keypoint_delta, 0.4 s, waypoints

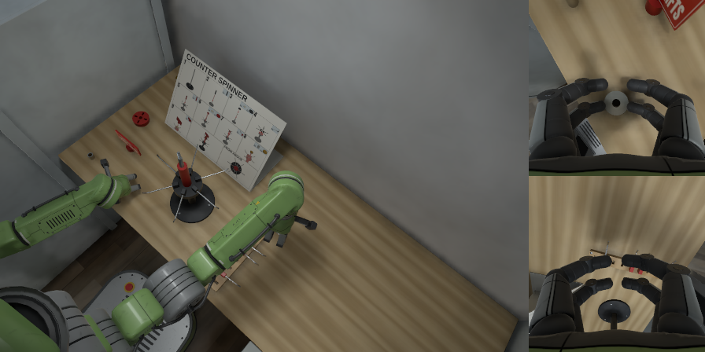R 124 950 283, 8 100 -4, -39 -1 -92, 11, tips 18 -14 131, 18 14 131, -18 14 130, -18 -14 130. L -393 1098 463, -16 88 44, 94 0 34, 23, tips 18 20 131, 18 -19 130, -18 -24 132, -18 23 132. Base. Camera 1938, 7 90 43, 100 -8 0

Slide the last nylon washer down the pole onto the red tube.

R500500500498500495502500504i500500500m500500500r500500500 L500467500499499500499499500i500500501m500510496r500491496 B500500500
